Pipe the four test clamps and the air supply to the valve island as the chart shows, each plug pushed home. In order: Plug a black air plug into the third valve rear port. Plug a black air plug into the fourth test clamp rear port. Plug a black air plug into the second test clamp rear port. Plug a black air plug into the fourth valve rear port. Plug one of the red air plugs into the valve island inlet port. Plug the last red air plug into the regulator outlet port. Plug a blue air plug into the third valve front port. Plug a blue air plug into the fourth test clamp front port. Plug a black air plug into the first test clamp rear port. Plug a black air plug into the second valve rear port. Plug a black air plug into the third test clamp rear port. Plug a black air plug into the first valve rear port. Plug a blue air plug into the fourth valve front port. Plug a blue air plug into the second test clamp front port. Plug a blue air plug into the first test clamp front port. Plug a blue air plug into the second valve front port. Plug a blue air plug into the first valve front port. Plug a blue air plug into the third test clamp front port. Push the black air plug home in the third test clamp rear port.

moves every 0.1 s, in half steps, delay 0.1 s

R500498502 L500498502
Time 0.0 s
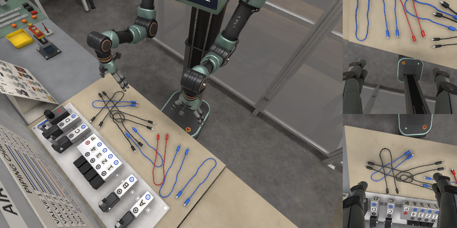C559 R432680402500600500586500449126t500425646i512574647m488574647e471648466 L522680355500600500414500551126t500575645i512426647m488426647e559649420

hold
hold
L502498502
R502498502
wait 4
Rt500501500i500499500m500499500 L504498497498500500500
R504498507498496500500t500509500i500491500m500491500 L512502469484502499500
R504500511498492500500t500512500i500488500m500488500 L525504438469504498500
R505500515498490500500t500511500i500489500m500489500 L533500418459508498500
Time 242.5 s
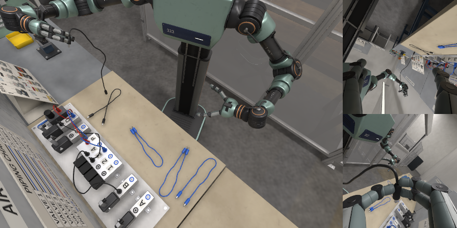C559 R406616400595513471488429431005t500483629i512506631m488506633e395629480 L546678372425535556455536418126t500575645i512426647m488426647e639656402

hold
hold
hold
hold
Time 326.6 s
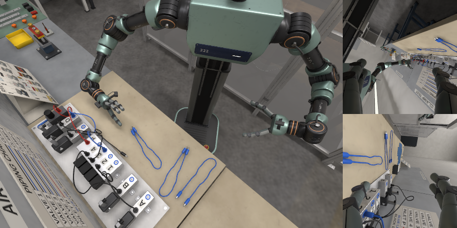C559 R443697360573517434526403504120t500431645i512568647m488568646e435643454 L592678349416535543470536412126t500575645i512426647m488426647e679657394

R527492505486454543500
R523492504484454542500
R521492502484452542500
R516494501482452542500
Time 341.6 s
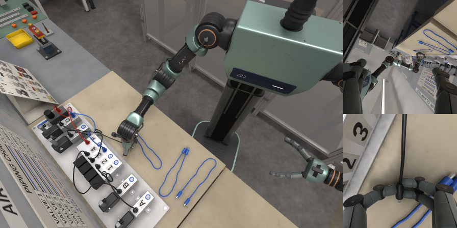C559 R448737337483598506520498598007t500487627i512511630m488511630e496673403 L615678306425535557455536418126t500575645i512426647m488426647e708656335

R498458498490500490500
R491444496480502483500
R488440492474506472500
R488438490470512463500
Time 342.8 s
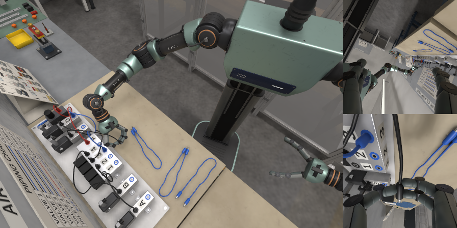C559 R444707330539578452564514575006t500487627i512511630m488511630e474649417 L615678306425535557455536418126t500575645i512426647m488426647e708656335

R496464491474538450500
R498468490474536452500
R498470490474536450500
R498474490474536450500
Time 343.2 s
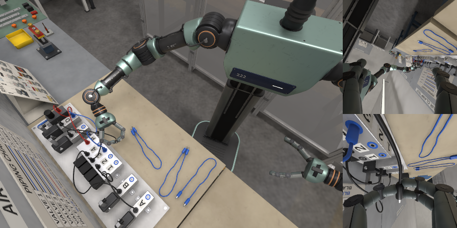C559 R443700327546552428585499553006t500487627i512511630m488511630e474648420 L615678306425535557455536418126t500575645i512426647m488426647e708656335

R498476490472536449500
R498478490472534449500
R498480490472532449500
R500480490470530449500
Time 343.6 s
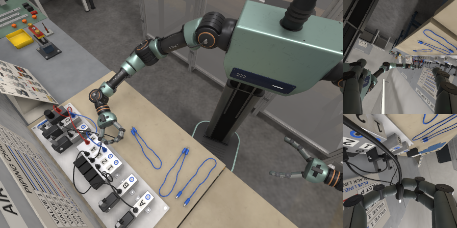C559 R442694324538520410591474533006t500487627i512511630m488511630e477652422 L615678306425535557455536418126t500575645i512426647m488426647e708656335

R500484490470530449500
R502486489470528449500
R502488487467528447500
R502488487467526447500
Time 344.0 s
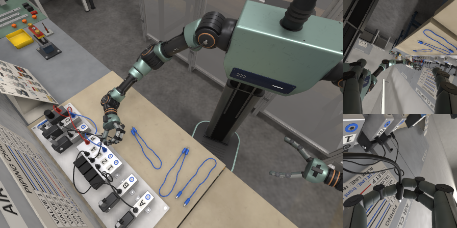C559 R441690322520489403582447523006t500487627i512511630m488511630e484659423 L615678306425535557455536418126t500575645i512426647m488426647e708656335

R502490487467526447500
R502492487465524448500
R500494488465522448500
R500494488463520448500
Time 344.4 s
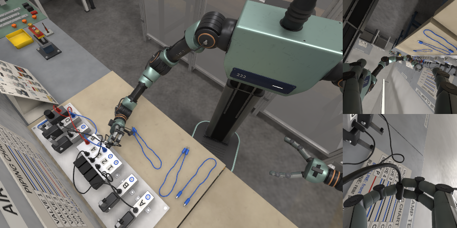C559 R440688319492464407561424525006t500487627i512511630m488511630e493668421 L615678306425535557455536418126t500575645i512426647m488426647e708656335

R500496488463520448500
R499498486463518448500
R499496484463516448500
R499498484461514447500
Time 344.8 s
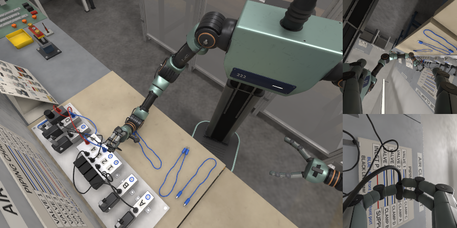C559 R439687316463450422534414539006t500487627i512511630m488511630e503675415 L615678306425535557455536418126t500575645i512426647m488426647e708656335

R497502484461512448500
R497504482461512447500
R495506483461510447500
R492508481461510447500
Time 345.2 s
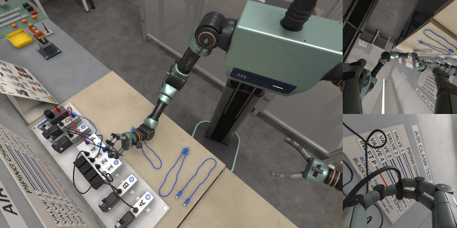C559 R437688313437450441506421561006t500487627i512511630m488511630e512680407 L615678306425535557455536418126t500575645i512426647m488426647e708656335

R490512482461508448500
R488518478461506447500
R485524476461504447500
R480530473463504444500
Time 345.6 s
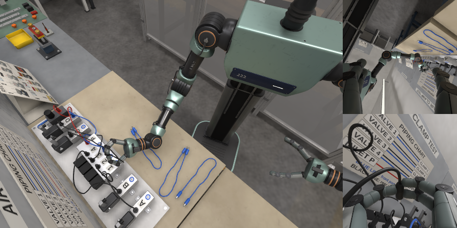C559 R435691309417464457483444581006t500487627i512511630m488511630e518683399 L615678306425535557455536418126t500575645i512426647m488426647e708656335

R478540472465506446500
R473548469470506449500
R473552469475506454500
R472554471482506459500
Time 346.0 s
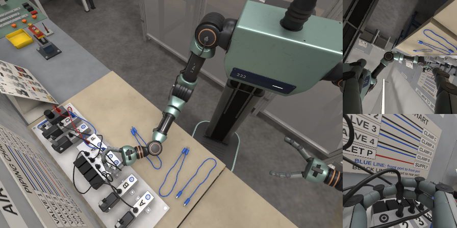C559 R429700303406489467470476592006t500487627i512511630m488511630e519682390 L615678306425535557455536418126t500575645i512426647m488426647e708656335

R475552474487506466500
R485530487494504481500
R495510497
R500500502502500498500
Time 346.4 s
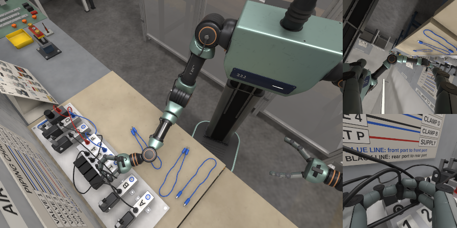C559 R424711298405507470470492595006t500487627i512511630m488511630e516680381 L615678305425535557455536418126t500575645i512426647m488426647e708656335

hold
hold
hold
hold
hold
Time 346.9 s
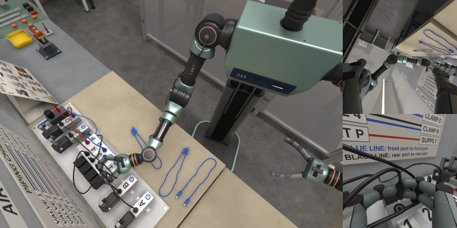C559 R424711297405509470469492595006t500487627i512511630m488511630e516680381 L615678306425535557455536418126t500575645i512426647m488426647e708656335

hold
hold
hold
hold
hold
hold
hold
hold
R500498502
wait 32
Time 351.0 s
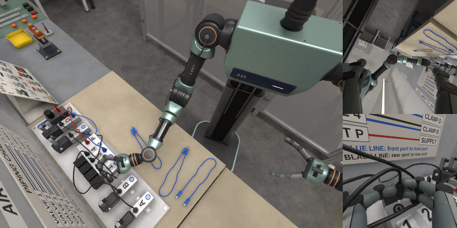C559 R424711298405509470469492595006t500487627i512511630m488511630e516680381 L615678306425535557455536418126t500575645i512426647m488426647e708656335

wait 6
R500500502500502502500
R502504502499502506500
R504506501500500508500
R504508501500500508500
R502508502
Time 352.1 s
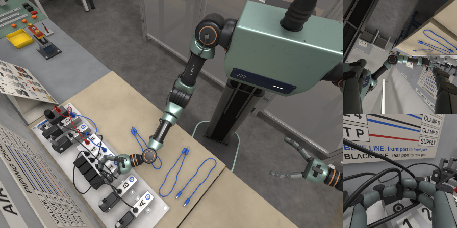C559 R424712298405505471470491595006t500487627i512511630m488511630e516679380 L615678306425535557455536418126t500575645i512426647m488426647e708656335

R502508502
R502510502
R502510502
R502510502
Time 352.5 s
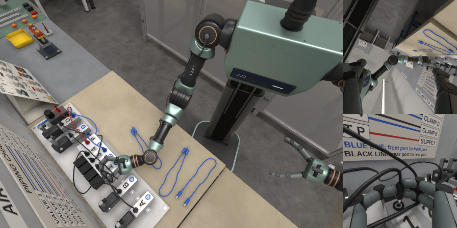C559 R424714298404503471470490595006t500487627i512511630m488511630e516679378 L615678306425535557455536418126t500575645i512426647m488426647e708656335

R502510502
R502510500
R500510500
R502508500
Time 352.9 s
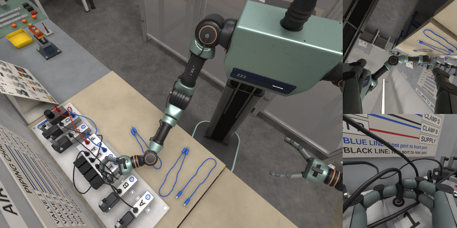C559 R424716298404503471470490595006t500487627i512511630m488511630e516678376 L615678306425535557455536418126t500575645i512426647m488426647e708656335

R503512504500500500500
R503514504
R505516503
R507520505
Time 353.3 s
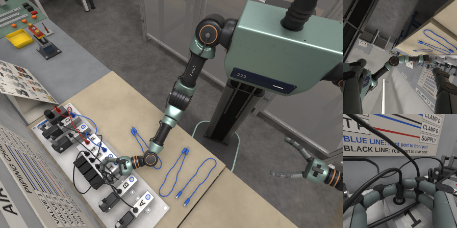C559 R424717298405502470470490595006t500487627i512511630m488511630e515677375 L615678306425534556455536418126t500575645i512426647m488426647e708656335

R507520505
R509524506
R511528506
R513532506
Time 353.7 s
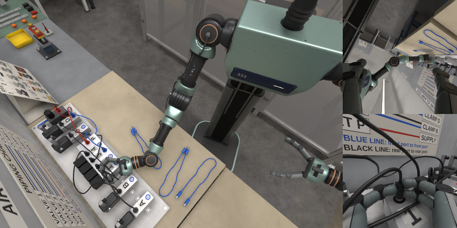C559 R425718298404501470470490595006t500488627i512511630m488511631e515677374 L615678306425534556455536418126t500575645i512426647m488426647e707656335

R514536508
R516540507t500516490i500483490m500483490
R516544509
R518548509
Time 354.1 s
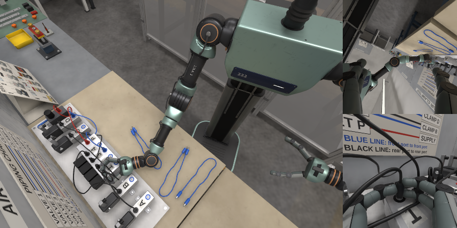C559 R425718298404500471471491595007t500488627i512512631m488512631e515676372 L615678306425534556455536418126t500575645i512426647m488426647e707657335

R518552509
R494504499500500498500
R494504501503500495500
hold
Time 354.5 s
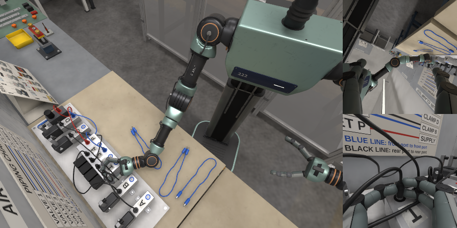C559 R425718298404500470471491595006t500488628i512512631m488512632e514676372 L616678306425534556455536418126t500575645i512426647m488426647e707657335

L498498500
hold
hold
R503504504
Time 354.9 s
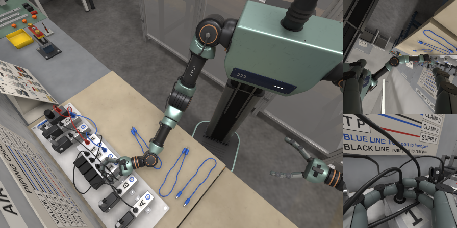C559 R424718297404502470470490595006t500488628i512512631m488511631e515677374 L615678306425534557455536418126t500575645i512426647m488426647e708657335

R503508506500500498500
R504512507
R504516509
R505520507
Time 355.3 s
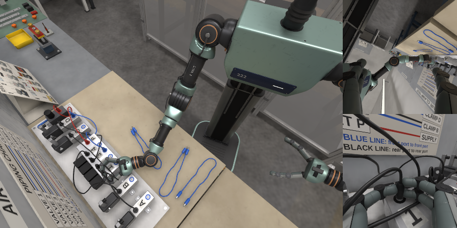C559 R424718298405502470470490595006t500488628i512512631m488511631e515677374 L615678306425534557455536418126t500575645i512426647m488426647e708656335

R508526509
R510530508
R510534510
R512538510
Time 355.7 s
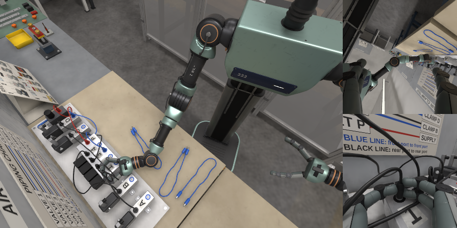C559 R425719298404501470471490595006t500488628i512512631m488511631e515676373 L615678306425534556455536418126t500575645i512426647m488426647e707657335

R512542510
R514546511
R516550511
R517554513
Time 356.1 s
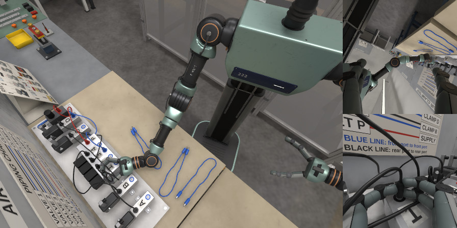C559 R425719298404500471471491595006t500488628i512512631m488512632e514676371 L616678306425534556455536418126t500575645i512426647m488426647e707657335

R519558513
R493506497500500500500
hold
R496508499500500500500
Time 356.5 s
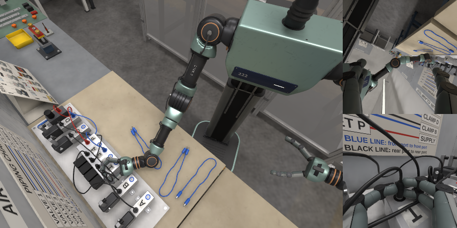C559 R425719297404499470471491595006t500488628i512512632m488512632e514676371 L616678306425534556455536418126t500575645i512426647m488426647e707657335

hold
hold
hold
R499502504
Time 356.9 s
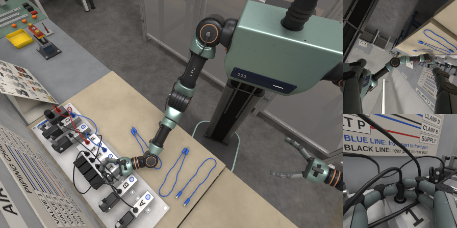C559 R424719297405499470470490595006t500488627i512512632m488512631e514676372 L615678306425534557455536418126t500575645i512426647m488426647e708657335

R500498508t500516490i500482489
R500498508t500510494i500488492m500488493
Rt500500499i500499497m500500498
Rt500492503i500507499m500508500
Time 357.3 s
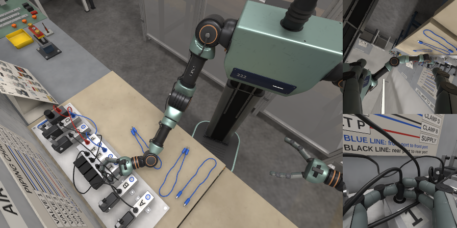C559 R424718297405500470470491595006t500488627i512512632m488511631e515677373 L615679305425534556455536418126t500575645i512426647m488426647e708657335

Rt500491503i500509499m500509500
Rt500491503i500509500m500509501
Rt500493501i500504500m500508500
Rt500495500m500506500 L500500502
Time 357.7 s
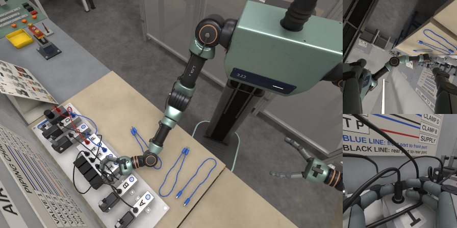C559 R424718298405500470470491595021t500480630i512519630m488518630e515677374 L615678306425535557455536418126t500575645i512426647m488426647e708656335

Ri500499500
Rm500503501
Rt500499500m500502501
Rt500501500m500502501
Rt500505498i500498499m500499499
R502498502500502498500t500509497i500495498m500495498
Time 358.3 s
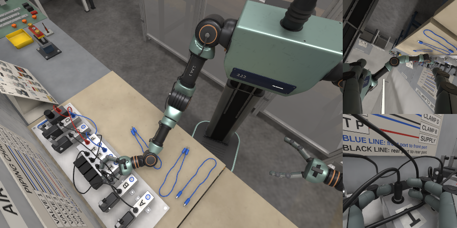C559 R424718298405499470470491595028t500476630i512520631m488522630e515677374 L615679306425535557455536418126t500575645i512426647m488426647e708656335

R502496500499502486500t500513494i500490496m500490496
R504494499497502476500t500514492i500488494m500487494
R502494502498500482500t500511494i500491496m500490496
Rt500506498i500495499m500495500
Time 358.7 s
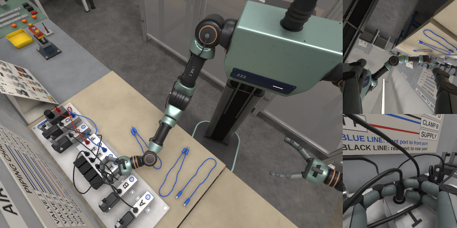C559 R424718298405508471470494595009t500487626i512513628m488514627e515678377 L615679305425534557455536418126t500575645i512426647m488426647e708656335

Rt500503500i500497501m500499502
Rt500500501i500499501m500501502
Rt500498502i500501501m500503502
R500498502i500500501m500502502
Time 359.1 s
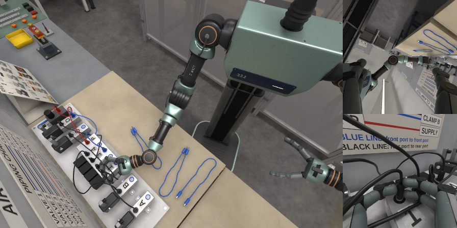C559 R424718298405511471470495595009t500487627i512513629m488514628e516679378 L615679306425534557455536418126t500575645i512426647m488426647e708656335

hold
R498498502
hold
hold
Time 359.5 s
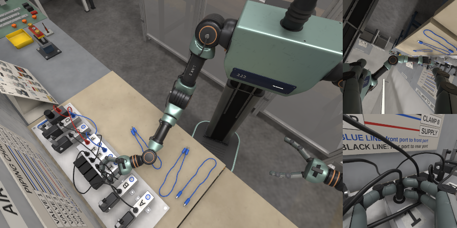C559 R424718298405511471470495595011t500486629i512513630m488514630e515679378 L615679306425535557455536418126t500575645i512426647m488426647e708656335

hold
Rt500504498i500496498m500498499
Rt500510495i500491496m500493497
Rt500516490i500487492m500488493
Rt500517489i500486492m500487493
Ri500485492m500487493
hold
Rt500516489
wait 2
R500502502
R500506500
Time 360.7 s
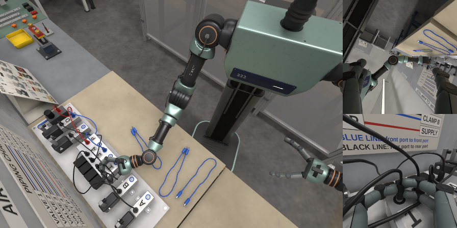C559 R424718298405511471470495595006t500489628i512511630m488512629e515679378 L615679306425534557455536418126t500575645i512426647m488426647e708656335

R500510502
R502514502
R505518503
R505522503
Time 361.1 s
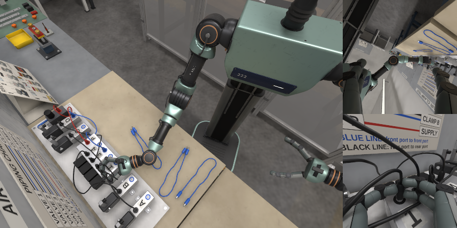C559 R424718298405510471470495595006t500489628i512511630m488512629e515678377 L615679306425534556455536418126t500575645i512426647m488426647e707657335

R507526505
R509530504
R509530504
R509530506
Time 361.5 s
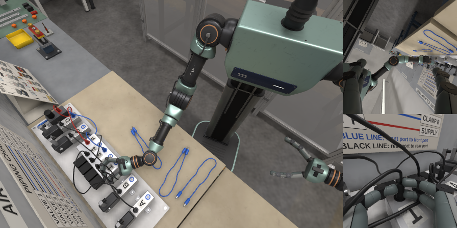C559 R424719298405509471470494595006t500489628i512511630m488513629e515678376 L615679306425534556455536418126t500575645i512426647m488426647e707657335

R511534506
R514538508
R514544508
R516548509
